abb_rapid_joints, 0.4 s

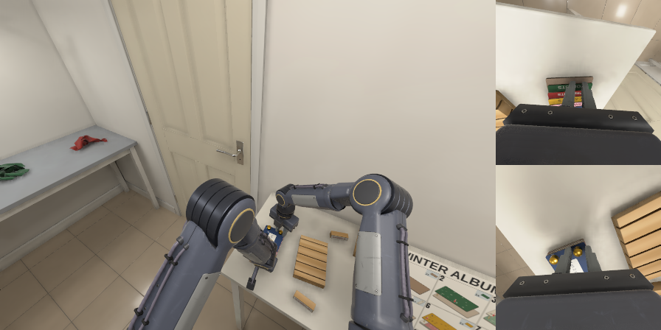R joints 5 58 16 83 -45 51 -99, 546 -145 39, 0 0 -100, -71 -71 -1, 26. L joints -47 64 -13 107 -70 20 78, 431 -39 20, 37 4 -93, 43 88 21, 12. Torso joints 568. Base. Camera 60 -1 775, 79 0 -61, 0 -100 0
T_ROB_R: MoveAbsJ [5.0,57.9,15.5,82.8,-44.5,50.8,-99.3], vmax, fine, tool0;
T_ROB_R: g_MoveTo 26.0;
T_ROB_L: MoveAbsJ [-47.2,63.8,-13.3,107.1,-70.0,20.0,77.9], vmax, fine, tool0;
T_ROB_L: g_MoveTo 11.6;
Set_torso [567.9];
Set_base [0.0,0.0,0.0];

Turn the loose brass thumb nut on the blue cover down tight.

T_ROB_R: MoveAbsJ [5.2,58.3,16.1,82.5,-45.3,51.6,-104.2], vmax, fine, tool0;
T_ROB_R: g_MoveTo 0.0;
T_ROB_L: MoveAbsJ [-47.2,64.1,-13.3,107.0,-70.0,20.0,77.9], vmax, fine, tool0;
T_ROB_L: g_MoveTo 11.8;
Set_base [-0.1,-0.1,0.0];
